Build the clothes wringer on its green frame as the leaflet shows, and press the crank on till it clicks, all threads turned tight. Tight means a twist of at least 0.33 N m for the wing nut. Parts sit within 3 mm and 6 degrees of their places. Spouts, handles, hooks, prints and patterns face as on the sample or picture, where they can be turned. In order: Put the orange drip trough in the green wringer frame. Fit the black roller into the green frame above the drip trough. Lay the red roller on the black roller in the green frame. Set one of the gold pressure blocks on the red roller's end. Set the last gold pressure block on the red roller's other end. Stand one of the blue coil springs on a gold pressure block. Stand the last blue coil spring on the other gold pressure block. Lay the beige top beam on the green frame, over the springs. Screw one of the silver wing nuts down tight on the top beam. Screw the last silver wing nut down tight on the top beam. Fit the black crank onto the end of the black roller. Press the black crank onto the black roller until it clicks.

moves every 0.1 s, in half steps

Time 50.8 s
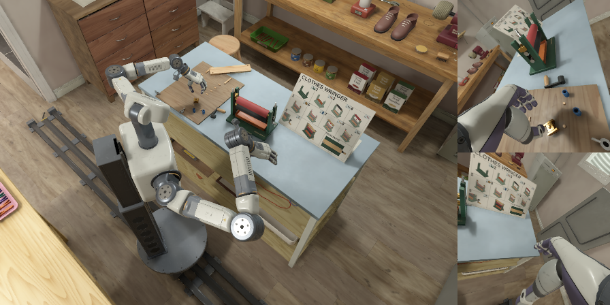C554 R527786445500600500598500521096t515488623i521606624m504606625r487607622l472604602e510763360 L447839603501600500400501508040t515480624i521426625m504426626r487426621l473424609e349786575

L483544506
L495524502
hold
hold
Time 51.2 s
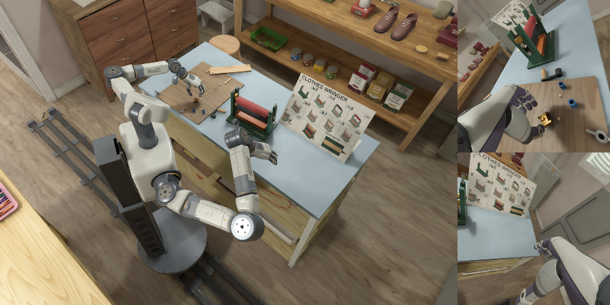C554 R527786445500600500598500521096t515488623i521606624m504606625r487607622l472604602e510763360 L445844604500600500400500507040t515480624i521426625m504426626r487426621l473424609e347786575

L500500500
hold
L500508500
L500520500
L500534500497498501500
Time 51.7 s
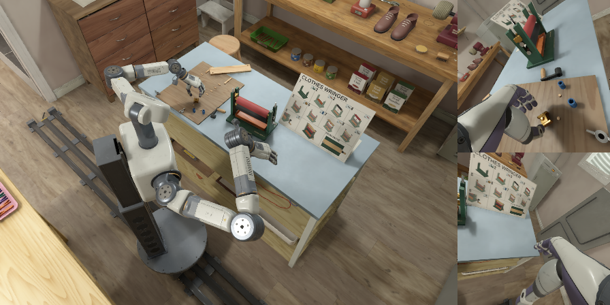C554 R527786445500600500598500521096t515488623i521606624m504606625r487607622l472604602e510763360 L445846604500600500400500507040t515480624i521426625m504426626r487426621l473424609e347786575

L499542502
L501542503t500495500i500504500m500505500r500505500l500505500
L502538501
L501528498t500495500i500504500m500505500r500505500l500505500
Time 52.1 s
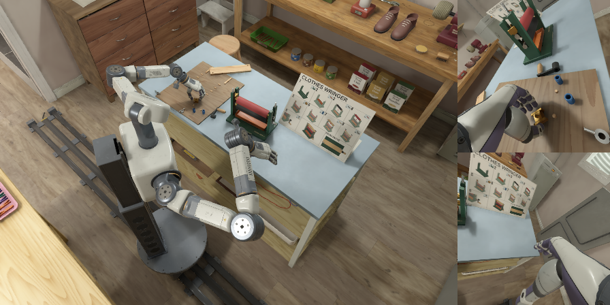C554 R527786445500600500598500521096t515488623i521606624m504606625r487607622l472604602e510763360 L445854604500600499400500506033t515477624i521429625m504429626r487429621l473427609e349786576

Lt500496500i500504500m500506500r500505500l500505500
L500504500t500496500i500504500m500505500r500505500l500505500
Lt499496500i500504500m500506500r500505500l500505500
Lt499501500i500504500m500500499r500505500l500505500
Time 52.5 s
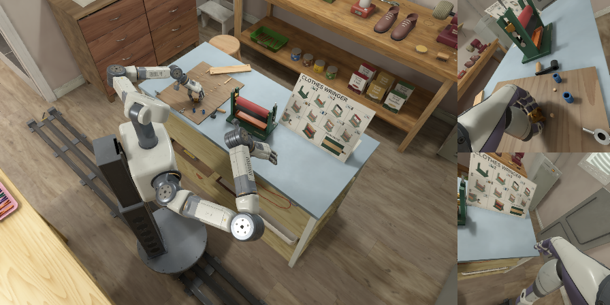C554 R527786445500600500598500521096t515488623i521606624m504606625r487607622l472604602e510763360 L445856604500600499400500506026t516474625i521433625m504434626r487435621l472433609e350786576

Lt500499499i500499500m500502499l500504500
Lt500491498i500502500m500503499
Lt501484496i500505499m500505499
Lt501481495i499508498m500506498
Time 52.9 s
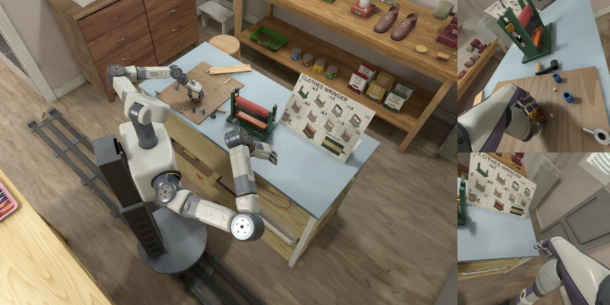C554 R527786445500600500598500521096t515488623i521606624m504606625r487607622l472604602e510763360 L445856604500600499400500506024t515473624i521433626m504434626r487439621l472437609e350786576

L500498500t501483495i499509497r500501500
L500486500i499510497m500508497l500501500
L500468500
L506440496501502498500
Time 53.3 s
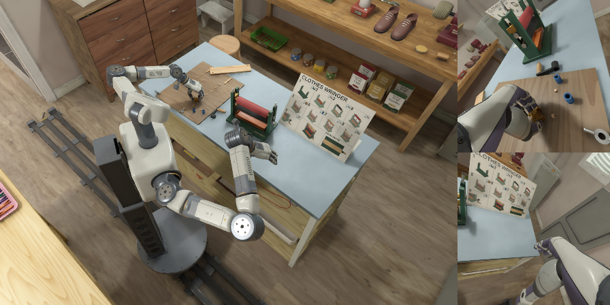C554 R527786445500600500598500521096t515488623i521606624m504606625r487607622l472604602e510763360 L445853604500600499400500506023t516472624i520433625m504434626r487439621l472438609e349786576

L514416491500504500500
L533394483500508500500e512508507
L548382476500510500500
L559376469500514500500
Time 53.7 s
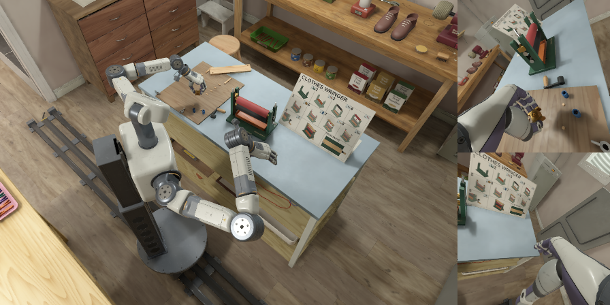C554 R527786445500600500598500521096t515488623i521606624m504606625r487607622l472604602e510763360 L449838602500600499400500509023t516472624i520433625m504434626r487439621l472438609e351786577

L560378468500514500500
L565380465500514500500
L568384462500514500500
L579392458500516500500
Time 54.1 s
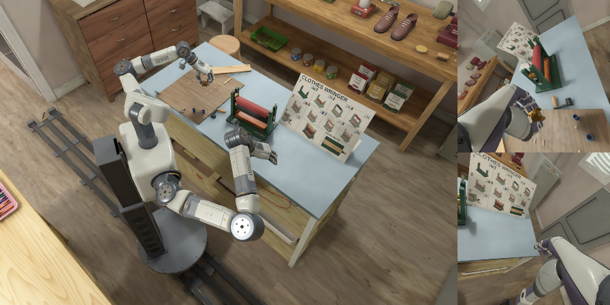C554 R527786445500600500598500521096t515488623i521606624m504606625r487607622l472604602e510763360 L461814596500600500402500518023t516472624i520433625m504434626r487439621l472438609e363784584

L589404453500518500500
L601424445500518500500
L610442438500516500500
L618464434500516500500e622466513
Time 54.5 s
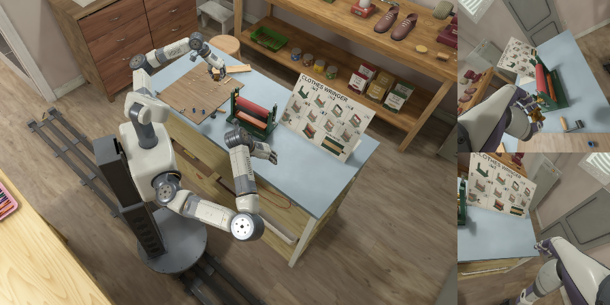C554 R527786445500600500598500521096t515488623i521606624m504606625r487607622l472604602e510763360 L481796585500600500405500531023t516472624i520433625m504434626r487439621l472438609e384779590

L621480433500516500500
L623494432500516500500
L623502432500514500500
L622506434500514500500t500484496
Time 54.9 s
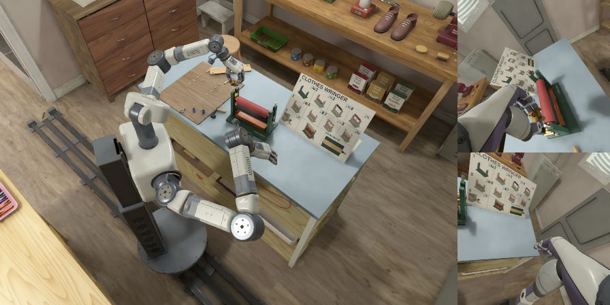C554 R527786445500600500598500521096t515488623i521606624m504606625r487607622l472604602e510763360 L505793572499600500409499540023t516472624i520433625m504434626r487439621l472438609e408774589

L623506432501514498500e621484470
L623506432501514498500e619484460
L623506432501514498500e623486449
L620508435501514498500e618490441
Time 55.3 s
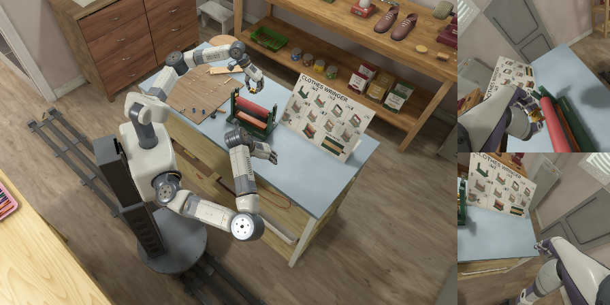C554 R527786445500600500598500521096t515488623i521606624m504606625r487607622l472604602e510763360 L529795559499600500413499549023t515472624i520433625m504434626r487439621l472438609e432771582

L615510437501514498500e612492432
L599514444501512498500
L580516454500510500500
L554520472
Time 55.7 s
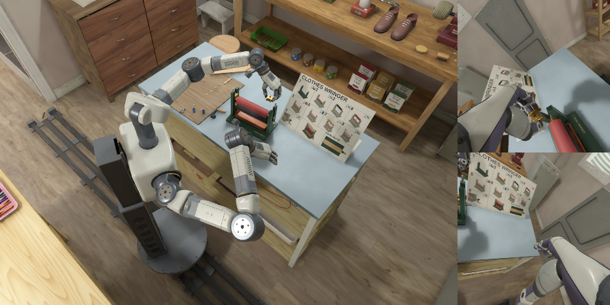C554 R527786445500600500598500521096t515488623i521606624m504606625r487607622l472604602e510763360 L549797548499600500417500556023t515472624i520433625m504434626r487439621l472438609e452771569

L532522485501504498500
L512516496
L503506499
hold
